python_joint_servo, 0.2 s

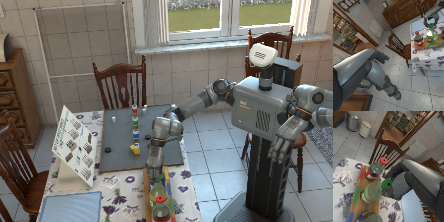R joints 54 41 -30 94 51 -82 21, 684 -142 235, 1 -2 -100, 92 39 1, 27, tips 16 23 124, 25 66 125, 6 66 125, -14 43 56. L joints 57 114 -16 123 114 -78 32, 461 298 459, 1 -1 -100, -99 17 -1, 96, tips 17 13 122, 29 -106 123, 6 -107 125, -18 -107 121. Torso joints 588. Base. Camera 1532 725 1321, -62 -58 -53, -66 75 -4
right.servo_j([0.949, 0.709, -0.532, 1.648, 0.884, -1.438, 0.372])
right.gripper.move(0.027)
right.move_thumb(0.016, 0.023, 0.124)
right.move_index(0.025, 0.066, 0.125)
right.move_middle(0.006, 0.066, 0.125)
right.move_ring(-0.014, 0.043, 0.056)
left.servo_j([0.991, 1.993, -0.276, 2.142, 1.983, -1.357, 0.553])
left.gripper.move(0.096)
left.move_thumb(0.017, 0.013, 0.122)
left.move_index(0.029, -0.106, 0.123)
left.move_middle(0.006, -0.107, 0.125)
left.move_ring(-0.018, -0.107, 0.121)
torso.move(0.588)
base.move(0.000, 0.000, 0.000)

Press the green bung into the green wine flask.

right.servo_j([0.935, 0.706, -0.540, 1.646, 0.870, -1.421, 0.371])
right.gripper.move(0.012)
right.move_thumb(0.019, 0.049, 0.116)
right.move_index(0.024, 0.053, 0.121)
right.move_middle(0.006, 0.052, 0.119)
right.move_ring(-0.013, 0.042, 0.057)
left.servo_j([0.991, 1.992, -0.276, 2.142, 1.983, -1.357, 0.553])
